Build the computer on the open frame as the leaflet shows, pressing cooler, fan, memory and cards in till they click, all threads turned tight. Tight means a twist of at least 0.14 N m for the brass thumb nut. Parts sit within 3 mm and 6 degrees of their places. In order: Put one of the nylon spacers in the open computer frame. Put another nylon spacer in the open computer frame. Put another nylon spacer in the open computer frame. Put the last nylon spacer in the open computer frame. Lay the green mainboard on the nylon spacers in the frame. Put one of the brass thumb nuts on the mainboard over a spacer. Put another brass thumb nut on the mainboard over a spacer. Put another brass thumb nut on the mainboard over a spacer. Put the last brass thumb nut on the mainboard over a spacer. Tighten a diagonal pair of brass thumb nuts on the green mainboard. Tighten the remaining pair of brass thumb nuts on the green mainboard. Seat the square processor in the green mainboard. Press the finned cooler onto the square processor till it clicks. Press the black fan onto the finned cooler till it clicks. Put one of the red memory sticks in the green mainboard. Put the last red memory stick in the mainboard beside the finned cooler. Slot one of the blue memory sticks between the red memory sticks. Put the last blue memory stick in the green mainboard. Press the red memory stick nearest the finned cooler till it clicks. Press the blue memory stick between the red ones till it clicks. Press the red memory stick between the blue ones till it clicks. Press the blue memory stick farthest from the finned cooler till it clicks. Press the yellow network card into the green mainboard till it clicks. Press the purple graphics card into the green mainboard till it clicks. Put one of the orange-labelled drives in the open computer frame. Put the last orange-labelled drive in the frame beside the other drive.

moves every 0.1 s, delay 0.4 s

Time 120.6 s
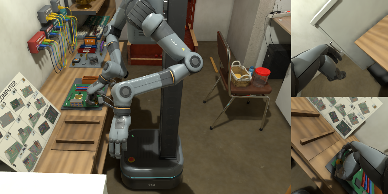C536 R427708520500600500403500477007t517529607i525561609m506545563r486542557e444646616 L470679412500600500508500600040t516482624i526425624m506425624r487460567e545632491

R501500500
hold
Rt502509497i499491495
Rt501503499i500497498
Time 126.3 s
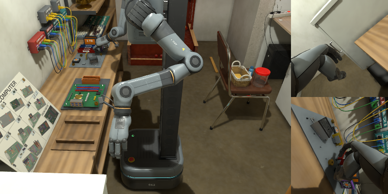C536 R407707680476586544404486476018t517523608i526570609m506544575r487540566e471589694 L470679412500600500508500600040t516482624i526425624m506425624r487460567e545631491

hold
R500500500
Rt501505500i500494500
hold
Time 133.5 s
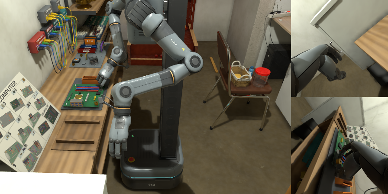C536 R427709567449586501475486404007t518529607i525560609m506545564r486543557e442625666 L470679412500600500508500600040t516482624i526425624m506425624r487460567e545632491

Rt500498500
Rt500498500i500502500
Rt500497500i500502500
Rt501494500i501507500m500500502r500499502
Rt500494500i501507500m500499505r500499505
Rt500498500m500500506r500497506
Rt499501500m500500506r500498506
R500499500t500502500m500500506r500499505
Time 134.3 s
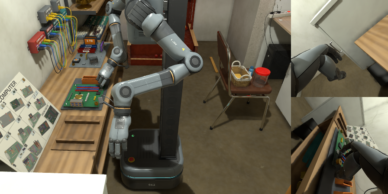C536 R427709567450586501475486404012t517526607i525563609m506545564r486543557e442625666 L470679412500600500508500600040t516482624i526425624m506425624r487460567e545632491

R500494500
R500487501500501500500r500500502
R496481507500504499500m500500501
R492479515499509499500i500499499m500500501e502486513
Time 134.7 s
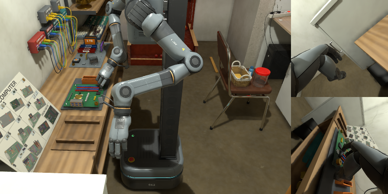C536 R427709567449586501475486404018t517522608i526569609m506544571r487540564e442625666 L470679412500600500508500600040t516482624i526425624m506425624r487460567e545632491

R488485524498514499500t500503500i500497499m500499500e507488515
R485495530498517499500t500501500i500499500m500500501e513492516
R483500533498518499500e515494515
R483500534498519499500e514494514
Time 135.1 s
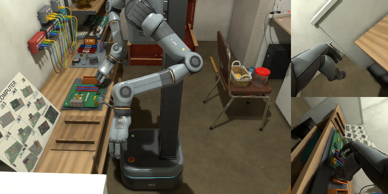C536 R426703569450587502471486405017t517523607i526569609m506544574r487540566e442623668 L470679412500600500508500600040t516482624i526425624m506425624r487460567e545632491

R483500534497520499500e512494512
R482500533497520499500
R482500533498519499500
R482500533498519499500
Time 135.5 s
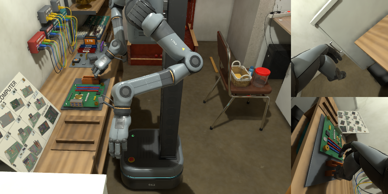C536 R419701582454588512448484416015t517525607i526568609m506544575r487540566e447619675 L470679412500600500508500600040t516482624i526425624m506425624r487460567e545631491

R483500533498519499500
R483500533498519499500e506493507
R482499534498519499500e504492506
R481499534498519499500e504492505
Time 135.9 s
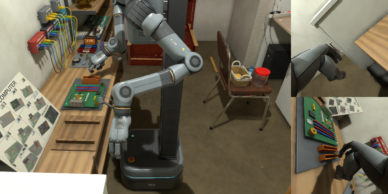C536 R412701597460590521426482435015t517524607i526568609m506544575r487540566e452616680 L470679412500600500508500600040t516482624i526425624m506425624r487460567e545631491

R482500533498519499500e504494504
R482500534498519499500e504494504
R482500534498519499500e503495504
R482500534498519499500e501494503
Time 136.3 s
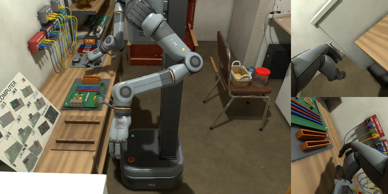C536 R404701612469591527410482459015t517524607i526568609m506544575r487540566e455613683 L470679412500600500508500600040t516482624i526425624m506425624r487460567e545632491

R482500534498519499500
R482499533498519499500
R482499534498519499500
R482499534498519499500
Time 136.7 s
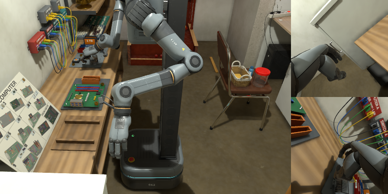C536 R397701626480593531402483487015t517524607i526568609m506544575r487540566e457610685 L470679412500600500508500600040t516482624i526425624m506425624r487460567e545631491

R482500534498519498500
R481500535497519498500e495496499
R482499534498518499500e494495499
R482499534498518499500e494497498
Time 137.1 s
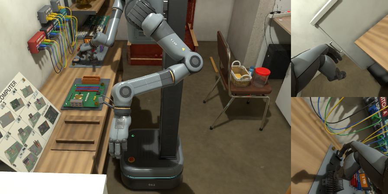C536 R389701641490594532402485516015t517524607i526568609m506544575r487540566e457608686 L470679412500600500508500600040t516482624i526425624m506425624r487460567e545631491

R482499534498519499500e494500497
R482500534498519499500e493501496
R482501534498519499500e491502495
R483502532498517499500
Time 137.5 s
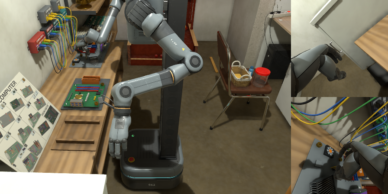C536 R382701656501596529410488543015t517524607i526568609m506544575r487540566e456606686 L470679412500600500508500600040t516482624i526425624m506425624r487460567e545631491

R489506522499512499500
R495508512500506500500
R499506503500502500500
R500502501
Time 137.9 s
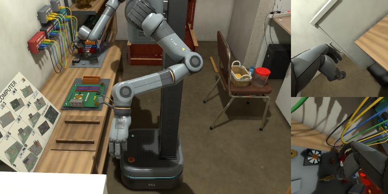C536 R374701671511597524426492567015t517524607i526568609m506544575r487540566e452606684 L470679412500600500508500600040t516482624i526425624m506425624r487460567e545631491

hold
hold
hold
hold
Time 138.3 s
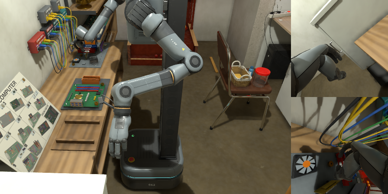C536 R372704675514597522432493573015t517524607i526568609m506544575r487540566e450609682 L470679412500600500508500600040t516482624i526425624m506425624r487460567e545632491

R500501499
R501506499
R501513499
R501520498500499501500
R500523499
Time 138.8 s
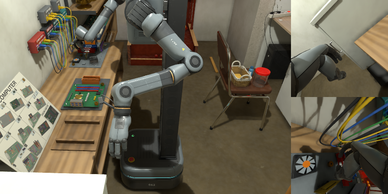C536 R372704675514597522432493573015t517524607i526568609m506544575r487540566e450609682 L470679412500600500508500600040t516482624i526425624m506425624r487460567e545632491

R500519499
R500513500
hold
hold
